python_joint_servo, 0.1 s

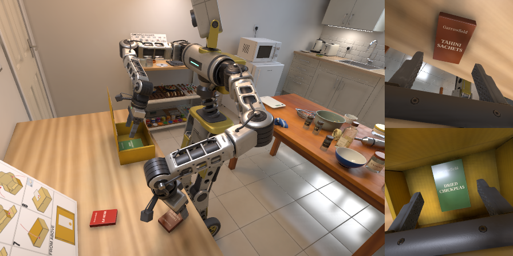R joints 92 10 -109 103 67 -75 103, 423 11 951, 34 -3 -94, -7 -100 0, 84. L joints 72 67 -90 75 97 -90 27, 386 440 911, -32 -12 -94, 34 -94 0, 77. Torso joints 482. Base. Camera 578 805 1466, -44 -73 -53, -88 47 10
right.servo_j([1.607, 0.182, -1.902, 1.802, 1.175, -1.309, 1.790])
right.gripper.move(0.084)
left.servo_j([1.265, 1.164, -1.575, 1.313, 1.694, -1.576, 0.473])
left.gripper.move(0.077)
torso.move(0.482)
base.move(0.000, 0.000, 0.000)

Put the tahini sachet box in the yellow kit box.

left.servo_j([1.216, 1.121, -1.579, 1.243, 1.688, -1.524, 0.438])
